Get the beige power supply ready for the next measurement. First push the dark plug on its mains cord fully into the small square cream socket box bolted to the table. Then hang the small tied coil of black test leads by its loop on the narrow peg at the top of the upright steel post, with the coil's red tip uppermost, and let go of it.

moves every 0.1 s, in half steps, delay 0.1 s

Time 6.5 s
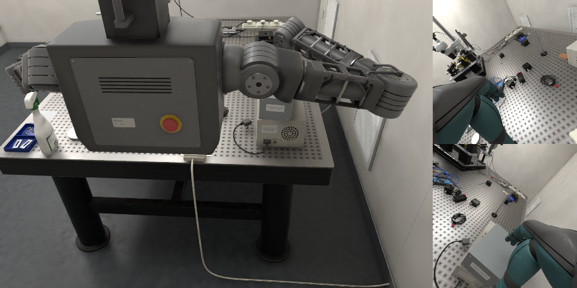C537 R550649540499600500509500600096t515488623i521606624m504606625r487607622e601611441 L436642551500600500490500400096t515512623i521394624m504394625r487393622e348622505

hold
B500500499
B500500496
B501500492
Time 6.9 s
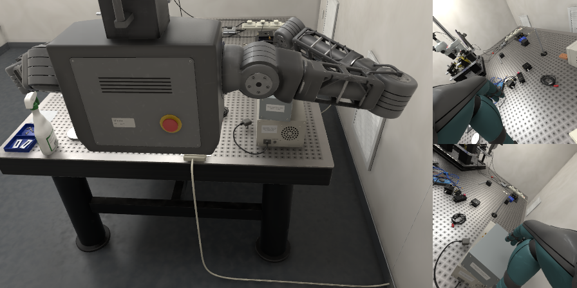C537 R551649540499600500509500600096t515488623i521606624m504606625r487607622e601611441 L436642551500600500490500400096t515512623i521394624m504394625r487393622e348622505

B501500487
B502500483
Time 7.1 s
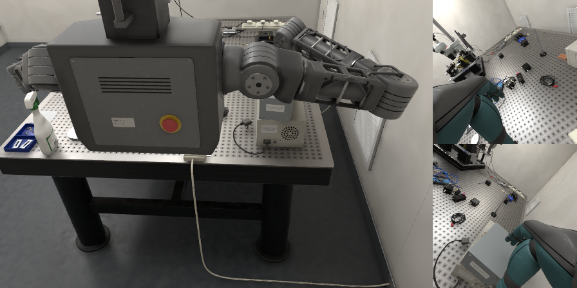C537 R552649539499600500510500600096t515488623i521606624m504606625r487607622e601611439 L437642552500600500489500401096t515512623i521394624m504394625r487393622e349622506

B502500478
B503500474
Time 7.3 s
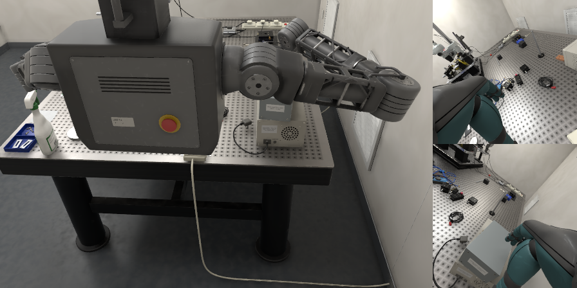C537 R554649537499600500512500599096t515488623i521606624m504606625r487607622e601611436 L440642553500600500487500401096t515512623i521394624m504394625r487393622e351622509

B504500470
B505500466
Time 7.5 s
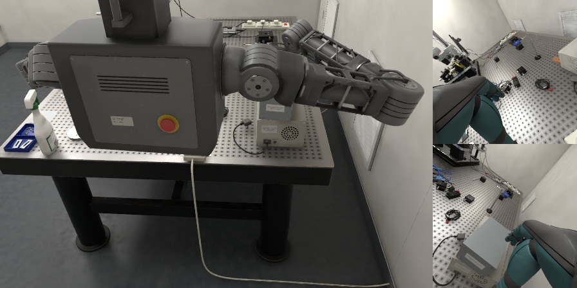C537 R558649534499600500516500599096t515488623i521606624m504606625r487607622e601611432 L444642554500600500483500401096t515512623i521394624m504394625r487393622e354622514

B505501462
B506501458
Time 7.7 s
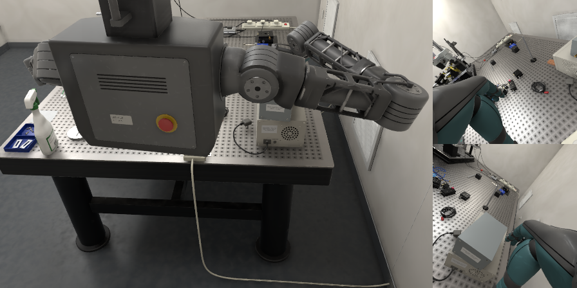C537 R563649531499600500520500598096t515488623i521606624m504606625r487607622e601611426 L450642555500600500479500402096t515512623i521394624m504394625r487393622e358622519

B508501454
B510502451
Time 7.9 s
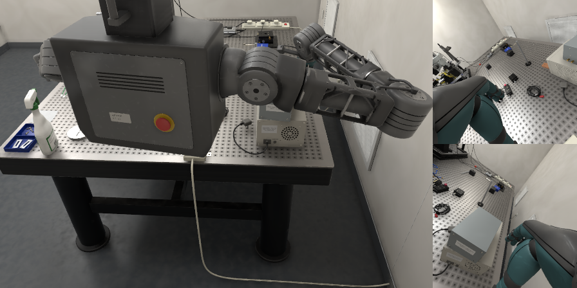C537 R568649525499600500526500597096t515488623i521606624m504606625r487607622e600611419 L457642557500600500473500404096t515512623i521394624m504394625r487393622e363622526

B511503447
B512503443
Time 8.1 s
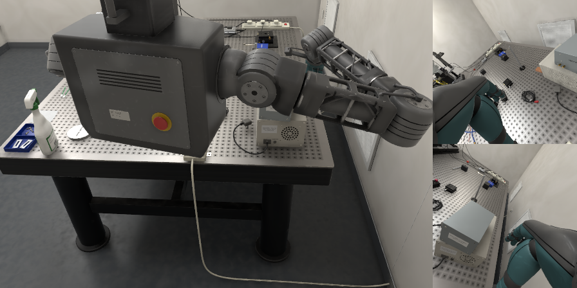C537 R574649520499600500533500594096t515488623i521606624m504606625r487607622e599611411 L466642559500600500466500406096t515512623i521394624m504394625r487393622e369622535

B514503439
B515505437
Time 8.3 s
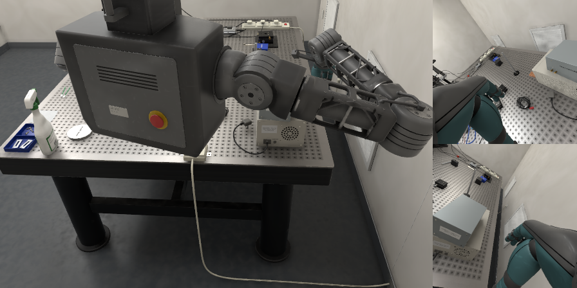C537 R580649513499600500540500591096t515488623i521606624m504606625r487607622e596611402 L475642560500600500459500409096t515512623i521394624m504394625r487393622e378622544

B517507434
B519509431
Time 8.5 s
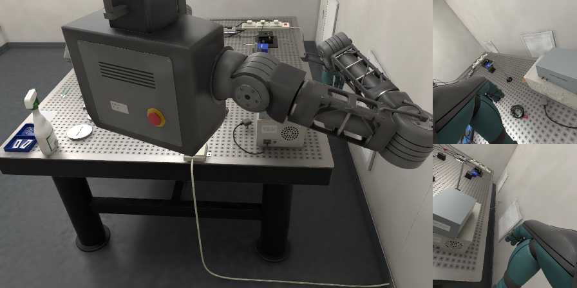C537 R587649505499600500548500587096t515488623i521606624m504606625r487607622e593611393 L487642561500600500451500413096t515512623i521394624m504394625r487393622e388622554

B521510427
B522512424
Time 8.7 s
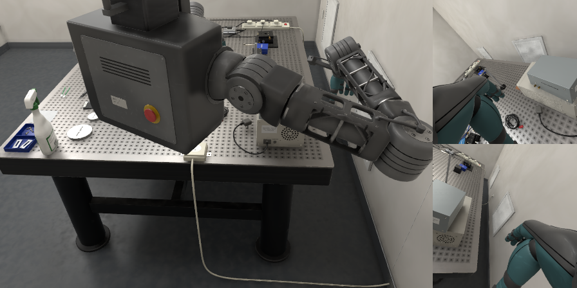C537 R592649496499600500557500582096t515488623i521606624m504606625r487607622e588611385 L498642562500600500443500418096t515512623i521394624m504394625r487393622e399622565

B523515422
B524518420
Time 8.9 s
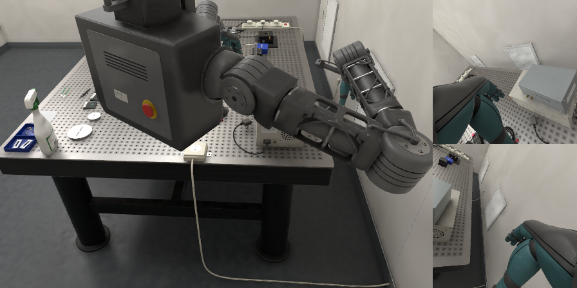C537 R598649487499600501565500576096t515488623i521606624m504606625r487607622e581611376 L511642563500600500434500425096t515512623i521394624m504394625r487393622e413622576

B525520418
B526523416
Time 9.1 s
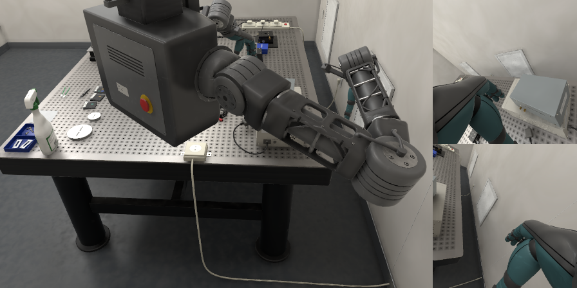C537 R601649477499600501574500568096t515488623i521606624m504606625r487607622e572611369 L524642562500600500426500433096t515512623i521394624m504394625r487393622e428622587

B525526414
B525529413
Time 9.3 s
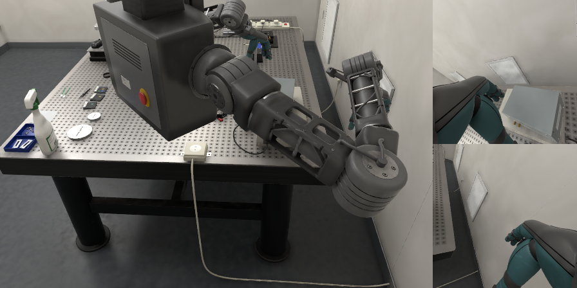C537 R603649467499600501581500558096t515488623i521606624m504606625r487607622e561611364 L537642561500600500418500442096t515512623i521394624m504394625r487393622e444622597

B524532411
B523535410
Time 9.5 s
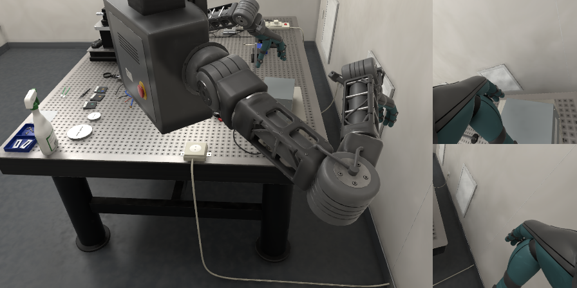C537 R602649457499600501588500548096t515488623i521606624m504606625r487607622e548611360 L548642559500600500412500453096t515512623i521394624m504394625r487393622e461621606

B522537409
B520539409
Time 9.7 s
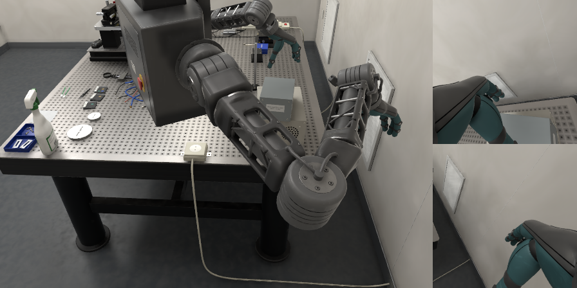C537 R600649448500600501593500536096t515488623i521606624m504606625r487607622e533611358 L559642555500600500407500464096t515512623i521394624m504394625r487393622e479622613

B517541408
B514543407
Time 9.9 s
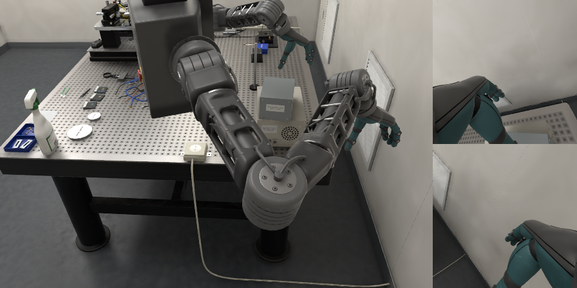C537 R595649439500600501597500524096t515488623i521606624m504606625r487607622e517611359 L569642551500600500403500477096t515512623i521394624m504394625r487393622e497622619

B512544407
B509545407
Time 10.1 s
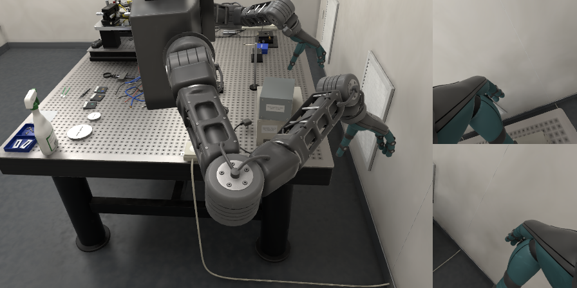C537 R588649431500600501599500511096t515488623i521606624m504606625r487607622e500611363 L577642546500600500400500490096t515512623i521394624m504394625r487393622e514622623

B506544407
B502544407
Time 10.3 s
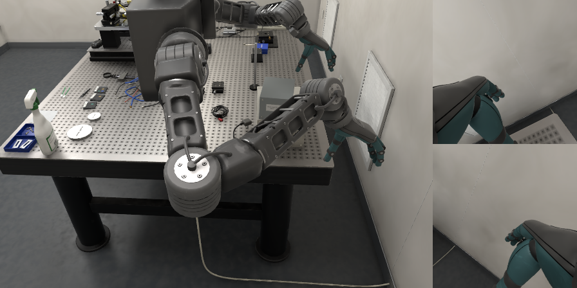C537 R579649425500600501600500497096t515488623i521606624m504606625r487607622e482611368 L583642540500600500400500503096t515512623i521394624m504394625r487393622e531622625

B499543408
B497542409
